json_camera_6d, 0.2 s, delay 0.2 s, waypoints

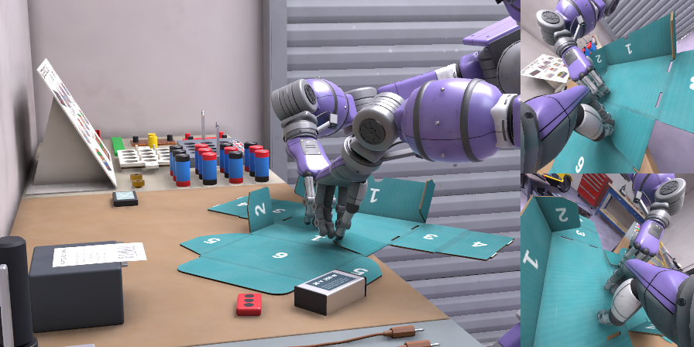R 100 74 1375, -5 98 17, 30 18 -94, 41, tips 13 22 124, 20 78 126, 4 77 125, -12 78 122. L 128 93 1240, -13 98 17, 36 21 -91, 0, tips 15 -43 123, 22 -55 127, 4 -49 125, -12 -47 122. Base. Camera 1197, -1 -98 -21
{"right": {"position": [0.100, 0.074, 1.375], "rotation": [0.951, -0.005, 0.309, 0.305, 0.178, -0.936], "gripper": 0.041, "thumb": [0.013, 0.022, 0.124], "index": [0.020, 0.078, 0.126], "middle": [0.004, 0.077, 0.125], "ring": [-0.012, 0.078, 0.122]}, "left": {"position": [0.128, 0.093, 1.240], "rotation": [0.925, 0.058, 0.376, 0.357, 0.209, -0.910], "gripper": 0.000, "thumb": [0.015, -0.043, 0.123], "index": [0.022, -0.055, 0.127], "middle": [0.004, -0.049, 0.125], "ring": [-0.012, -0.047, 0.122]}, "base": [0.000, 0.000, 0.000]}

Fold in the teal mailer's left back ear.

{"right": {"position": [0.099, 0.087, 1.381], "rotation": [0.952, -0.008, 0.306, 0.302, 0.190, -0.934], "gripper": 0.052, "thumb": [0.013, 0.009, 0.125], "index": [0.020, 0.077, 0.126], "middle": [0.004, 0.076, 0.125], "ring": [-0.012, 0.077, 0.121]}, "left": {"position": [0.132, 0.113, 1.243], "rotation": [0.929, 0.049, 0.367, 0.351, 0.198, -0.915], "gripper": 0.000, "thumb": [0.016, -0.056, 0.119], "index": [0.020, -0.039, 0.121], "middle": [0.004, -0.045, 0.123], "ring": [-0.012, -0.047, 0.122]}, "base": [0.000, 0.000, 0.000]}
